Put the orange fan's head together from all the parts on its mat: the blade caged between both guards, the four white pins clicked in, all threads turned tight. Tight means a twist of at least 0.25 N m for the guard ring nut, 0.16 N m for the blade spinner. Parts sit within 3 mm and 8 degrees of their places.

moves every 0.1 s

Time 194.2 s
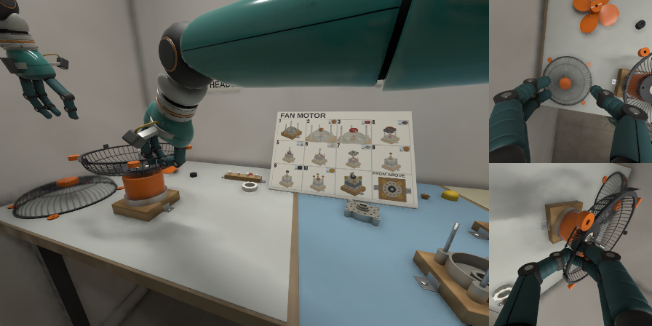C517 R451525340447571547423437509000t500495643i512509648m488505644e539486265 L368498372500595530598507480060t500539645i512462647m488462647e373447280 E528517

hold
hold
hold
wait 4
R499498501499500499500
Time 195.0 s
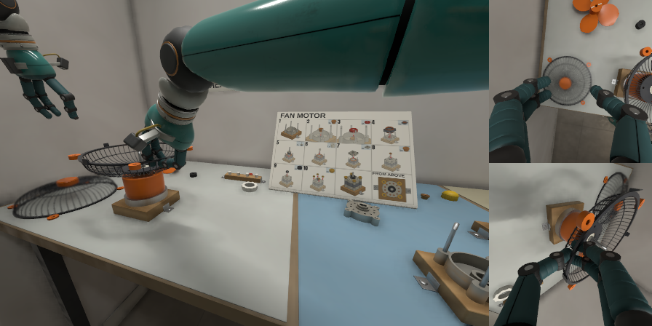C517 R451526340447571547423436509000t500495643i512509648m488504644e540486265 L368498372499595530598507480060t500539645i512462647m488462647e373447280 E528517

R499496501499499498500
R499499501
R500503501
R499504500500500500500
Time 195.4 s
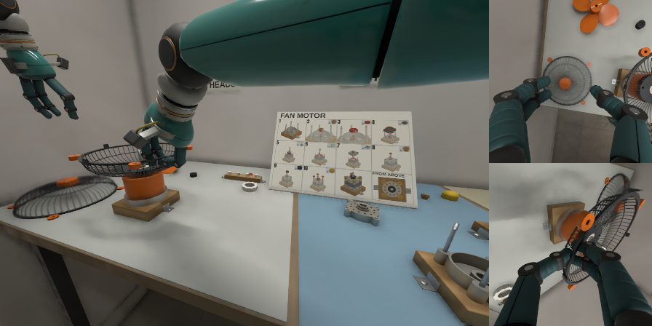C517 R451525340448572545422438509000t500495643i512510648m488504644e538485265 L368498372499595530598507480060t500539645i512462647m488462647e373447280 E528517

R499502501
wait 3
Rm500465469
hold
hold
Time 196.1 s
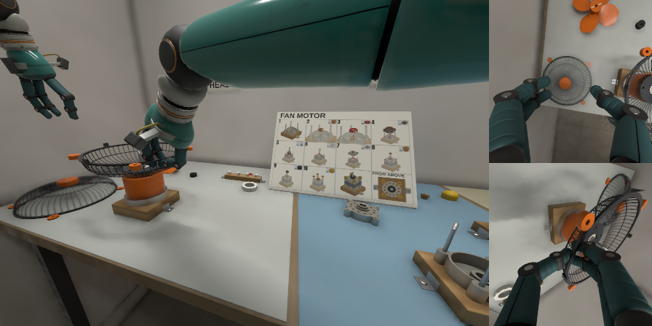C517 R451526340448573545422438509000t500495643i512509648m488504644e538485265 L368498372499595530598507480060t500539645i512462647m488462647e373447280 E528517

R498497501499501499500
R498495501498501497500
R498499501
R499504501t500528482
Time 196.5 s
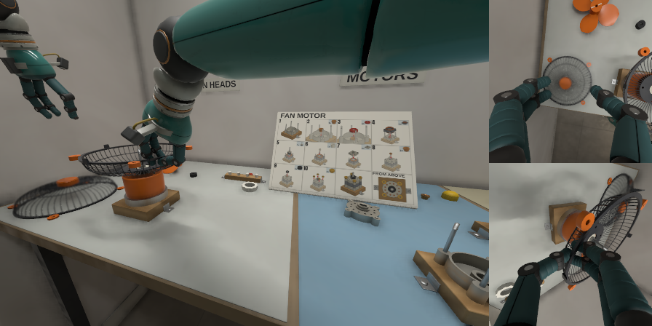C517 R451525340451575544420441511000t500495643i512509648m488504643e536483265 L368498372500595530598507480060t500539645i512462647m488462647e373447280 E528517

hold
hold
R498501501
hold
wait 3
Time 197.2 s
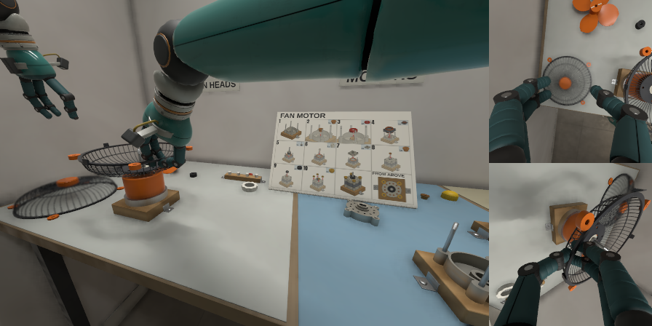C517 R451526340451575544420441511000t500494643i512509648m488504643e536484265 L368498372499595530598507480060t500539645i512462647m488462647e373447280 E528517

R498498501499500499500
R498497501499500498500
R498500501
R499505500
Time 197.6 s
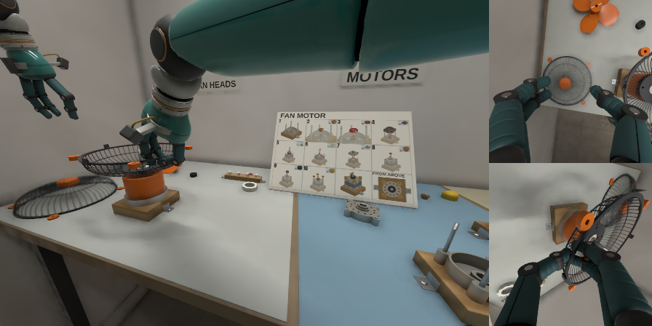C517 R451525340452576543419443512000t500494643i512509648m488504643e534483265 L368498372500595530598507480060t500539645i512462647m488462647e373447280 E528517

R499505501500500500500
hold
hold
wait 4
R498498500499500499500
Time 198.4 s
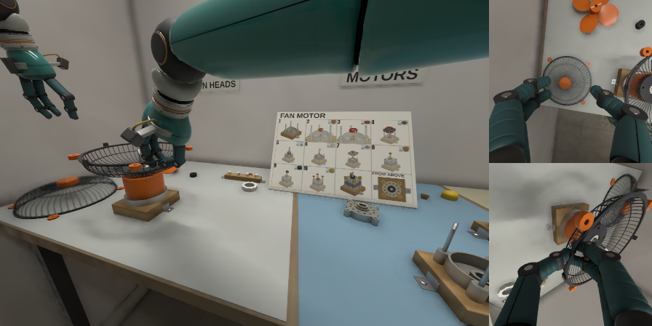C517 R451526340452577543419443512000t500494643i512509648m488504643e534483265 L368498372499595530598507480060t500539645i512462647m488462647e372447280 E528517

R499496500497500497500
R499498500
R500502500
hold
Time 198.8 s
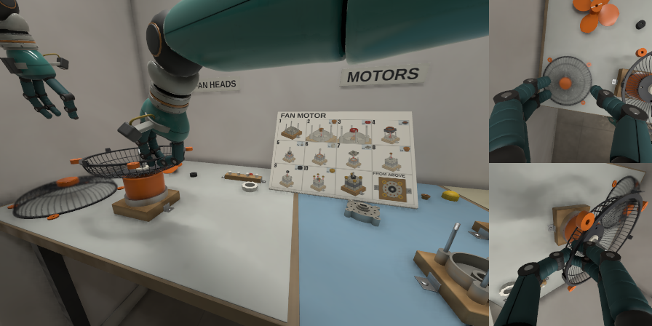C517 R451525339455579541417446513000t500494643i512510648m488504643e532481265 L368498372500595530598507480060t500539645i512462647m488462647e373447280 E528517

R501501500
hold
hold
hold
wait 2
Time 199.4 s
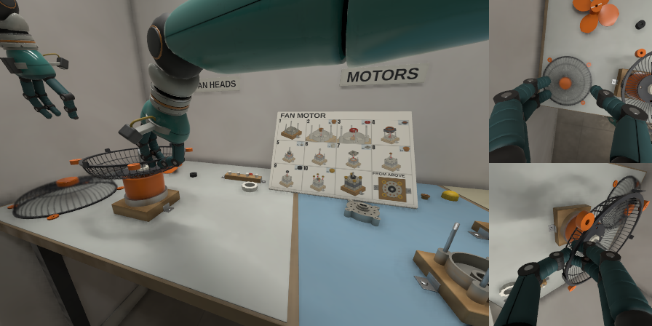C517 R451526339455579541417446513000t500494643i512509648m488504643e532482265 L368498372500595530598507480060t500539645i512462647m488462647e373447280 E528517

R501504500501500502500
R501508500502499503500
R501507500
R500502500501500501500
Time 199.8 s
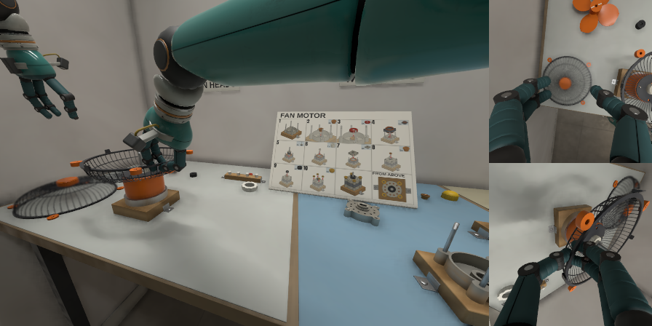C517 R451528340452577542418443512000t500494643i512509648m488504643e534484265 L368498372500595530598507480060t500539645i512462647m488462647e373447280 E528517

hold
R500500499
hold
hold
hold
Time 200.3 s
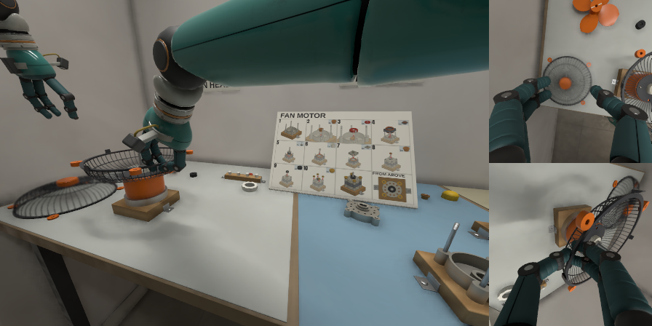C517 R451528339452577542419443512000t500494643i512510648m488505644e534484265 L368498372500595530598507480060t500539645i512462647m488462647e373447280 E528517

Rt500515492i500489495m500480487
Rt500499500i500499500m500499500
Rt500498500i500501500m500501500
Rt500497500i500502500m500502500
Rt500497500i500503499m500503499
Rt500492501i500510499m500509501
Rt500483501i500513498m500517501
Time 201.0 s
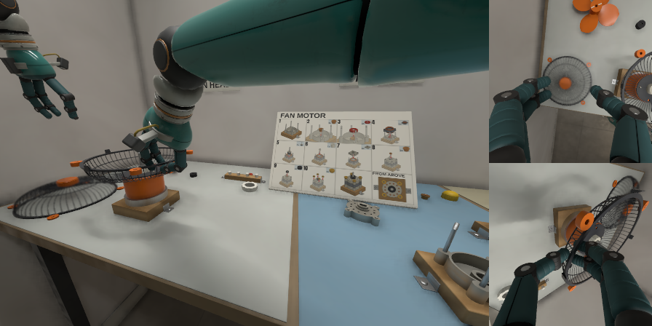C517 R451528339452577542419443512005t500489643i512514648m488509644e534484265 L368498372500595530598507480060t500539645i512462647m488462647e373447280 E528517

Rt500487502i500510499m500513503
Ri500505499m500509502
hold
hold
Rm500501500
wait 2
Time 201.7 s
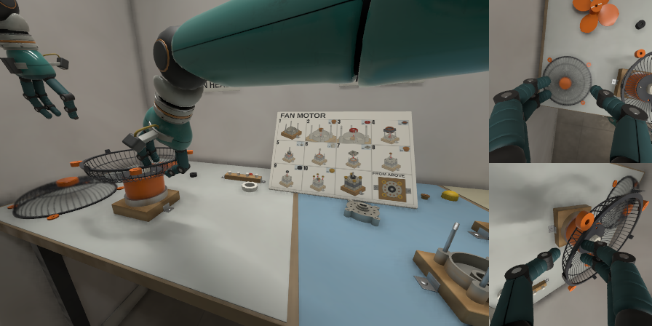C517 R451528339452577542419443512030t500476645i512523647m488522647e534484265 L368498372500595530598507480060t500539645i512462647m488462647e373447280 E528517

R503480498t500492500i500508500m500509500 L501499500
R508461494t500491500i500509500 L503498501
R521456486498503500500m500508500 L513495503501500501500
R534465478494506499500e541480503 L525495506
